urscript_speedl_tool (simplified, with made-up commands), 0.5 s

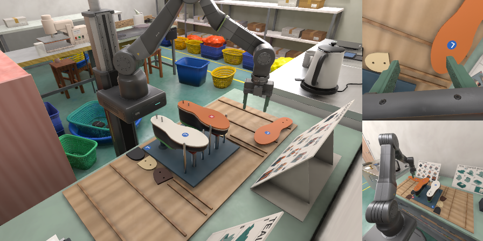R 299 514 839, -1 100 -2, 95 1 -32, 73. Base. Camera 650, -2 56 83, 100 3 0

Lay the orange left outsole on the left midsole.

speedl(in_tool([0.105, 0.182, 0.103, 0.02, 0.02, 0.96]), a=5)
rq_move(85)
set_base([0.000, 0.000, 0.000])
